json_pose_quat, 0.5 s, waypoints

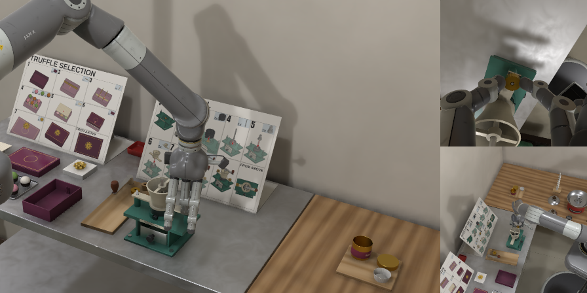R 657 -82 133, 0 0 -100, -84 -54 0, 21, tips 0 -25 176, 30 116 164, 0 19 178, -30 114 165. Base. Camera -401 -1051 1084, 68 56 -47, 66 -75 6
{"arm": {"position": [0.657, -0.082, 0.133], "rotation": [0.001, -0.879, 0.478, -0.001], "gripper": 0.021, "thumb": [0.000, -0.025, 0.176], "index": [0.030, 0.116, 0.164], "middle": [0.000, 0.019, 0.178], "ring": [-0.030, 0.114, 0.165]}, "base": [0.000, 0.000, 0.000]}

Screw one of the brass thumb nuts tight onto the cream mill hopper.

{"arm": {"position": [0.655, -0.080, 0.132], "rotation": [0.001, -0.747, 0.665, -0.001], "gripper": 0.006, "thumb": [0.000, -0.003, 0.167], "index": [0.030, 0.100, 0.174], "middle": [0.000, -0.012, 0.163], "ring": [-0.030, 0.099, 0.173]}}
